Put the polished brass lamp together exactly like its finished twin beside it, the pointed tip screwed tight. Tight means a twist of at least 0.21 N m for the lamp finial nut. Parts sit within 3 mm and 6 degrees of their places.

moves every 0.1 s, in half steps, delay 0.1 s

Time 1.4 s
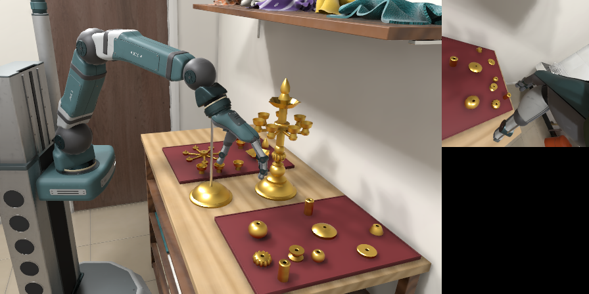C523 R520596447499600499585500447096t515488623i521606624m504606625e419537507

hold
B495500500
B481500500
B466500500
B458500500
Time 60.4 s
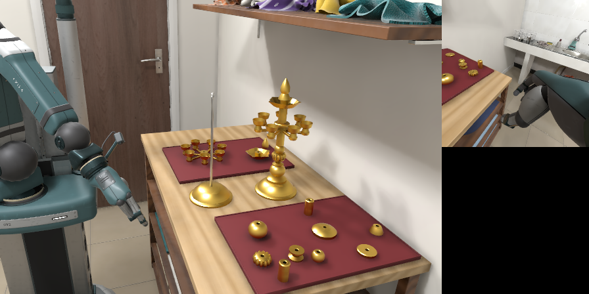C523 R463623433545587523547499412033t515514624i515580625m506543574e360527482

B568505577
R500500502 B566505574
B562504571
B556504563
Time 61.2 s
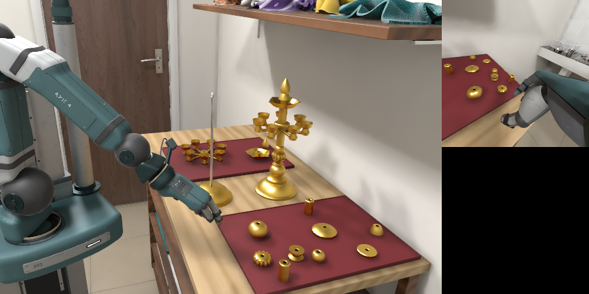C523 R500623434533587537576499435033t515514624i515580625m506543574e388527440

B510501510
R500500498
hold
R500500500
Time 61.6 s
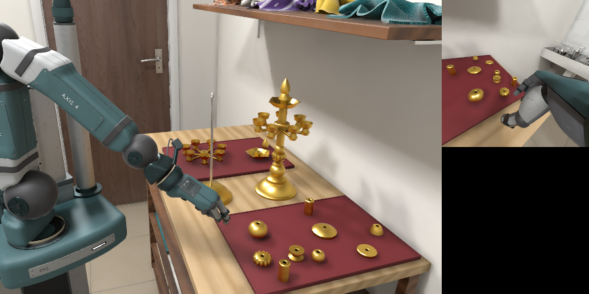C523 R505623434532587538578499438033t515514624i515580625m506543574e393527436

hold
hold
hold
hold
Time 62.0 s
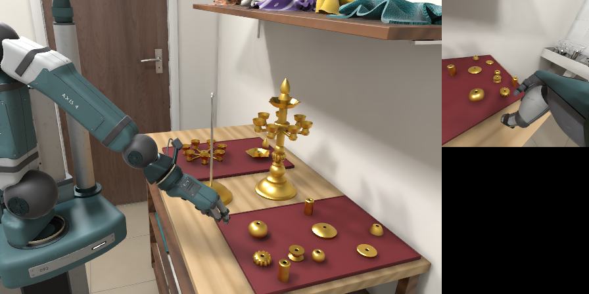C523 R505623435532587539579499438033t515514624i515580625m506543574e393527436

hold
R515504503496496501500t500491500i500510500 B500500500
R534506508493490504500t500486500i500514500
R562512514489484504500
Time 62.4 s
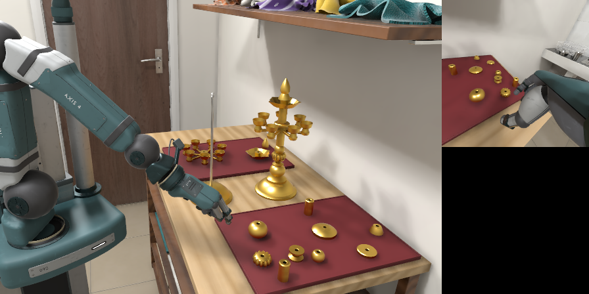C523 R507624435530587538580498440040t515509625i515585626m506543574e394527436

R580516521487480505500
R592520525483476505500
R598520523481474506500
R601520525481474506500
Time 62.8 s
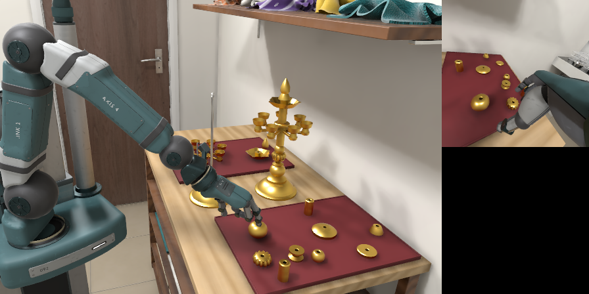C523 R521627439522592533587496452054t515500624i515593626m506543574e412529435

R601520527481474506500
R601520527482474503500
R601520525482474503500
R601520525482474503500
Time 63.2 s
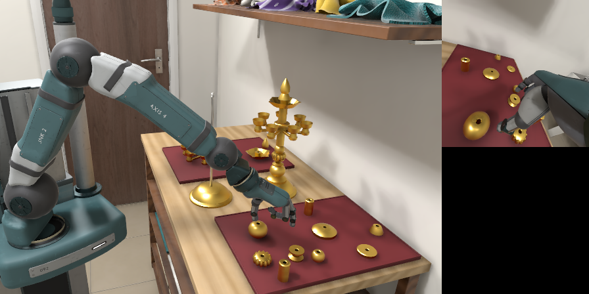C523 R545632444511597522596495472054t515500624i515593625m506543574e433535436

R601520525482474503500
R599520527482474503500
R599520525482474503500
R594518524484476503500
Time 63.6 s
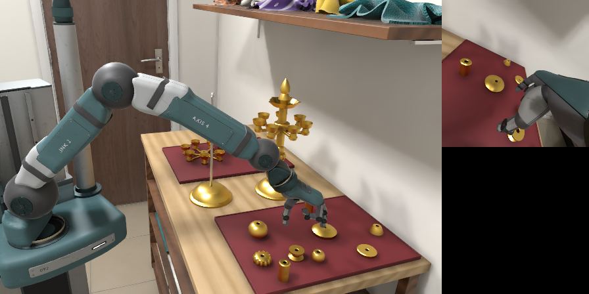C523 R563636449505599512599497489054t515500624i515593625m506543574e452547438

R584516522486480503500
R562512516490484500500
R541508510494490499500
R519504504496494499500
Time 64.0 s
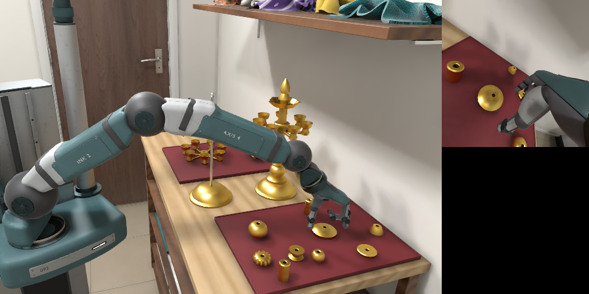C523 R580640453501600502600499505054t515500624i515593625m506543574e466563441

R509500502
R502498500
hold
hold
hold
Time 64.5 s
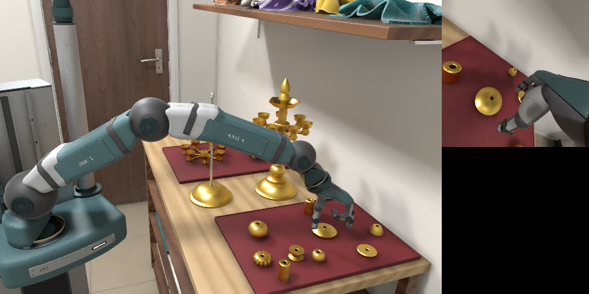C523 R583640453501600500600499508054t515500624i515593625m506543574e469566441

hold
R497506517500498500500
R496514531500496500500
R494524542500494500500
R494528544500494500500
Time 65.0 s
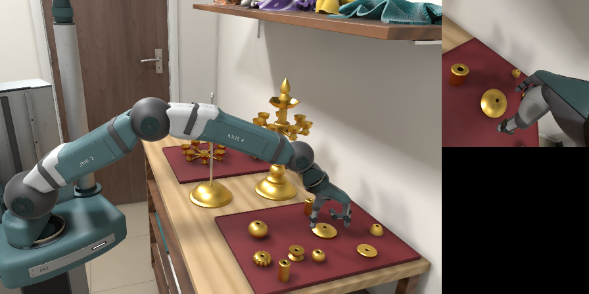C523 R583642457501600500600499510054t515500624i515593625m506543574e469566442

R494528532500496500500
R497528515500498500500
R499528504
R500526502
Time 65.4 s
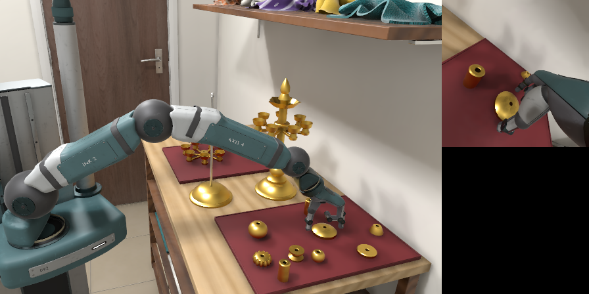C523 R582648463501600500599499512054t515500624i515593625m506543574e469568445

R500516500
hold
hold
Rt501512500i500488500
hold
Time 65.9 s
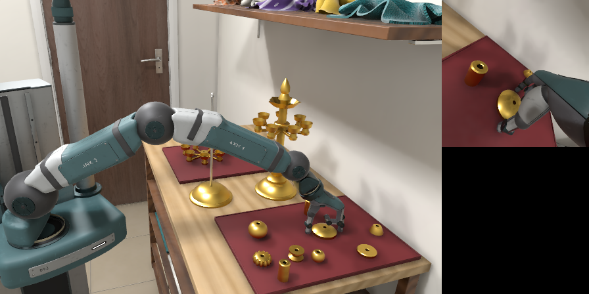C523 R582650463501600500599499512054t515500624i515593625m506543574e470570445

Rt500513500i500489500
Rt500513500i500501500
Rt500502500i500499500
Rt501506500i501493500m500500499
Rt501510500i501487499m500500497
Rt501514500i501485499
Rt501515500i501487500m500500497
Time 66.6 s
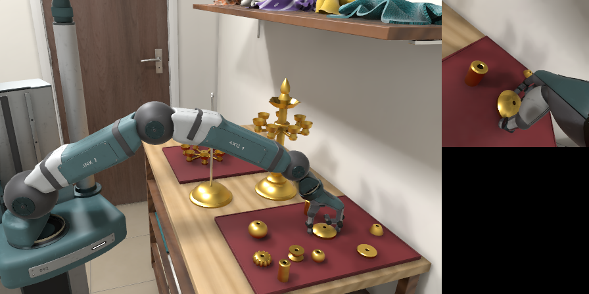C523 R582650463501600500599499512044t515506624i515585625m506543573e470570445

Rt501516499i501486499m500500497
Rt501517499m500500497
Rt501516499m500500497
hold
R498500498m500500497
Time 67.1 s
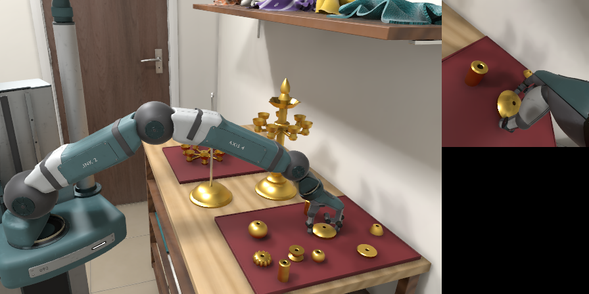C523 R582650463501600500599499512043t515506624i515584625m506544568e470570445

R493488495
R481474485500502500500m500500497
R462462473500504500500
R443460460500506500500
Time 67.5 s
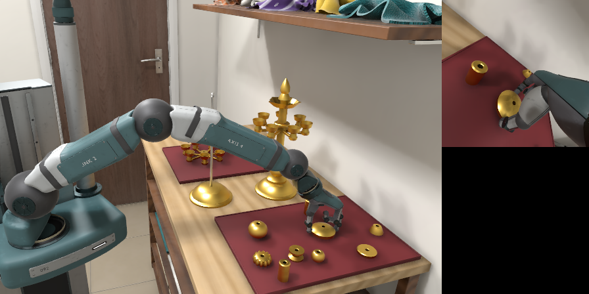C523 R580648462501600500599499512042t515507624i515584625m506544565e468566444

R427464449500506500500m500501499
R415470441500508500500
R410476438500510500500
R410484436500510502500
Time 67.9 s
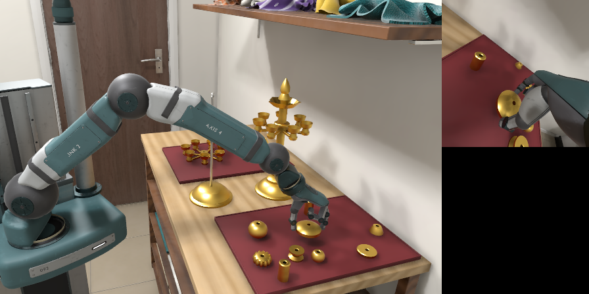C523 R565641452502600500600498507043t515507624i515584625m506544563e456551440

R410492436498510502500
R412498438498510502500
R415502441500512502500
R429504449500510502500
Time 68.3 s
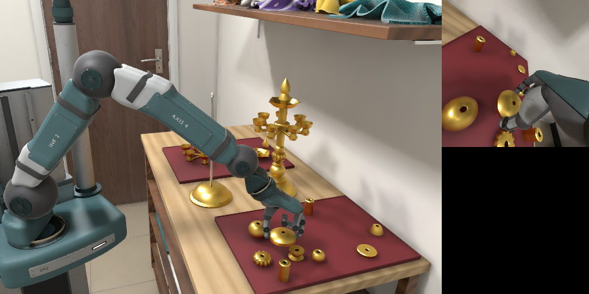C523 R546639439501600500600498500043t515507624i515584625m506545563e442540436

R450504461500508502500
R473502477
R489500488
hold
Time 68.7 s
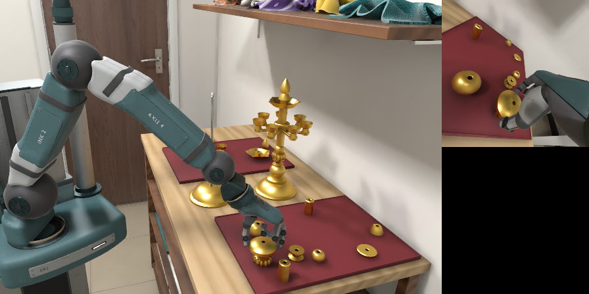C523 R535640431501600500600499494043t515507624i515584625m506545563e434536433

R500498498500500500500
hold
hold
R500512500t502522499i502479498
R500522500t502526498i502476497
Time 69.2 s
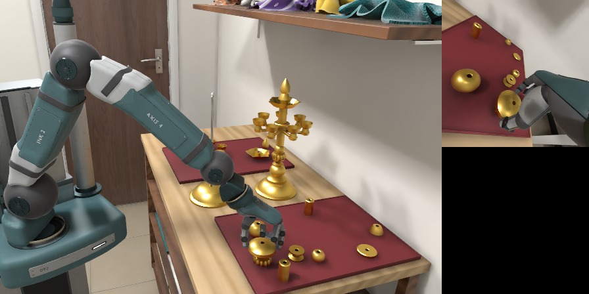C523 R535640431501600500600499493043t515507624i515584625m506545563e434536433

R500524500t502527497i502475496
R498518500t501520498i501481498
R498510500t500506500i500493500
R500502500t500498500i500501500
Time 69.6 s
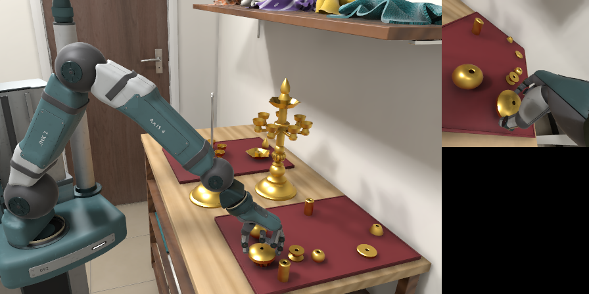C523 R535645431501600500600499493042t516508624i515584625m506545563e437537433

Rt500497500i501503500
Rt500495500i501505500
Rt499492500i500509500m500499505
Rt500495500i500507500m500500506
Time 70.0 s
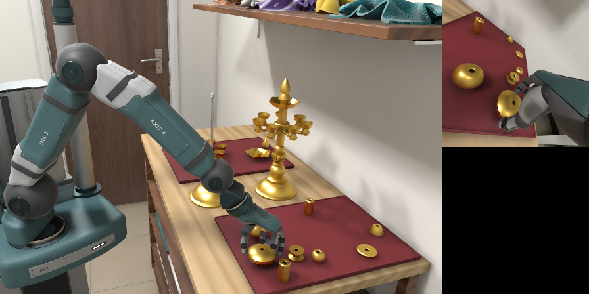C523 R535645431501600500600499493047t516504624i516587625m506545563e437537433

Rt500498500m500500506
Rt500501500m500500506
R500500500506508497500m500499505
R500500498513518495500
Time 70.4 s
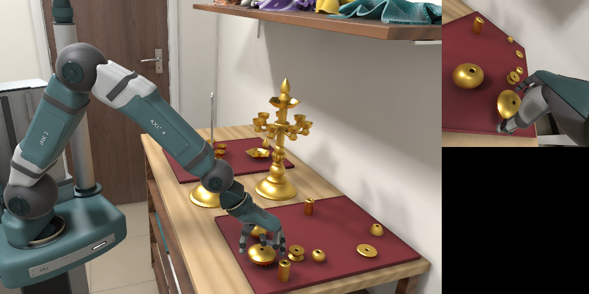C523 R535645431501600500600499493055t515499624i516594625m506544570e437537433

R497500496517524495500
R497502496519526492500i499500500
R497502496521526492500
R497502494521528492500
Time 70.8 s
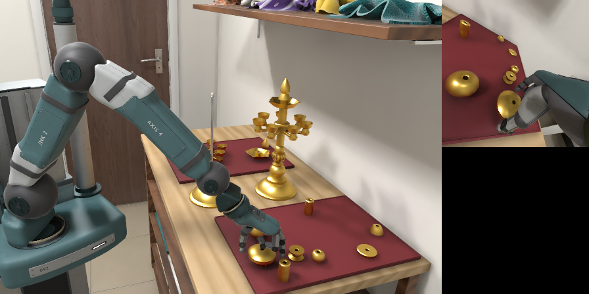C523 R535645431505599509598497480054t515500625i516594625m506543574e436537433

R497502494521528492500
R497504494521528492500
R497504496521526492500
R497504496521524494500t500505500i500495500
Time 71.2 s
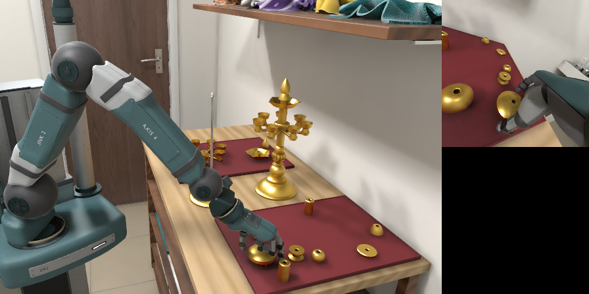C523 R534646430516596524591496458054t515500625i515594625m506543574e435536432

R497502496519522494500t500511500i500489500
R497502496517520493500t500511500i500489500
Rt500511500i500489500
R500500500504504499500t500503500i501497500
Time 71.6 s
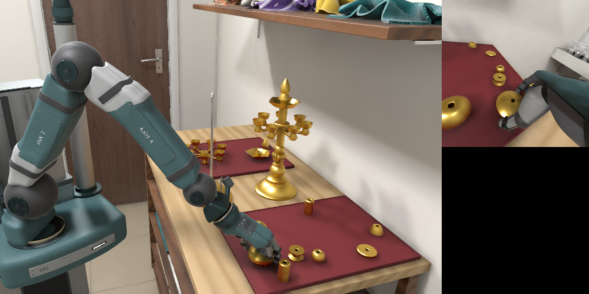C523 R534646430525591534582499443043t515507625i515586625m506543574e435536432

R500500500t501512500i502488500m500500498
Rt501521498i502479498m500500497
Rt502524497i502476497m500500497
Rt502525497i502476497m500500497
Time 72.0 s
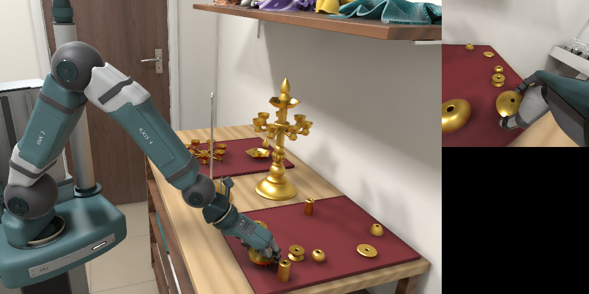C523 R534646430526590535581499441041t515508625i516585626m506543572e435536432

R500498500i502475497m500500497
R498486502m500500497
R497470507500498500500m500500497
R492450520500496500500
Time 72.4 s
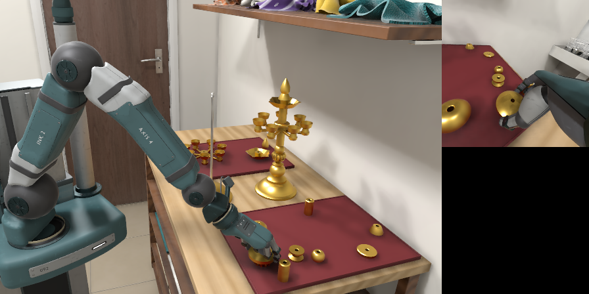C523 R534646430526590535581500441040t515509625i516584626m506543569e435536432

R489434535500492500500m500500497
R483424550500490500500
R479422561500486500500
R477422568500486500500m500501498
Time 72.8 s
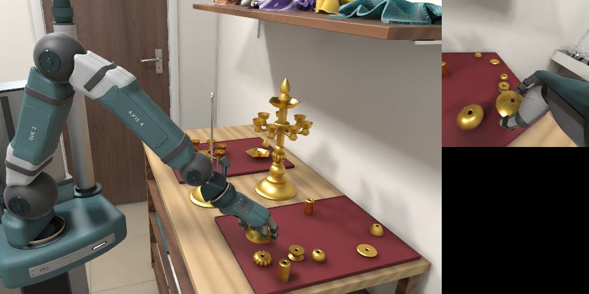C523 R532633437524590536584499446040t515509625i516584626m506543565e425532434

R477422572500484500500
R476422574500484500500
R476422574500484500500
R476422574502484500500
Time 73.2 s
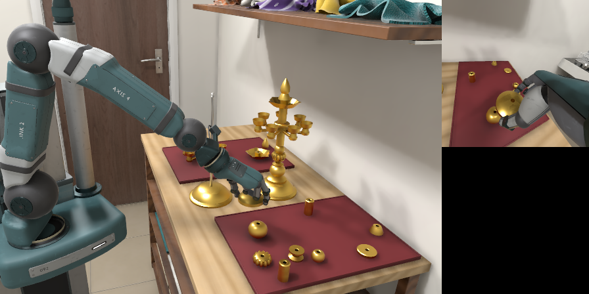C523 R527619449521590538589499454041t515509625i516584626m506544563e412529437

R476424576500484500500
R476424576500482500500
R476424574500482500500
R476424574502484500500
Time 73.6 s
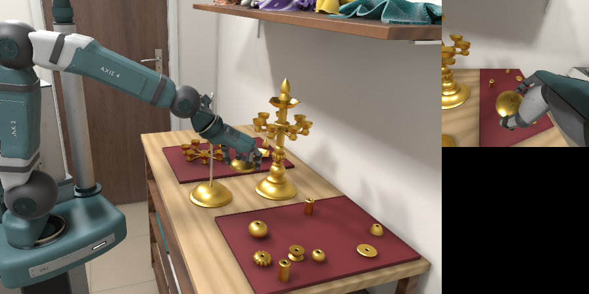C523 R522601466515590541594499466041t515509625i516584626m506544563e402527437

R476424576502484500500
R476424576500482500500
R476424576500482500500
R474424576500484502500
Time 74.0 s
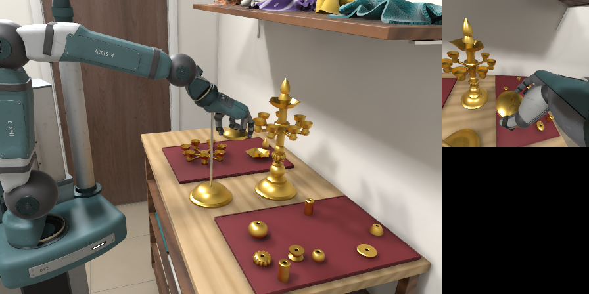C523 R517585481511590542598499478041t515509625i516584626m506544563e398527436

R474424574502484502500
R477428570502484500500
R478436563502486500500
R483452550500488500500
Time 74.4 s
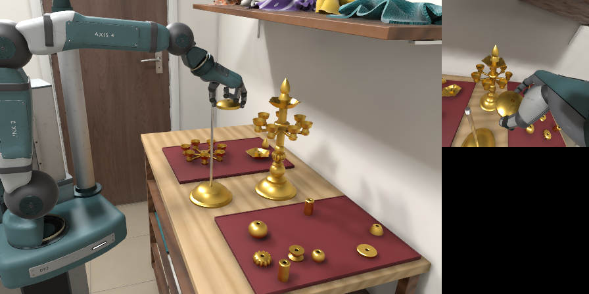C523 R512571494506590543599499489041t515509625i516584626m506544563e399527437

R489468535500492500500
R493484518
R495494507
Rt503525497m500501500
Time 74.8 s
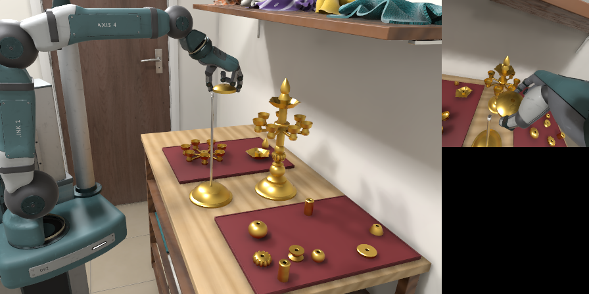C523 R509562503502590543600499496041t515509625i516584626m506544563e401527438

R498498502
hold
hold
R500498500500500500500
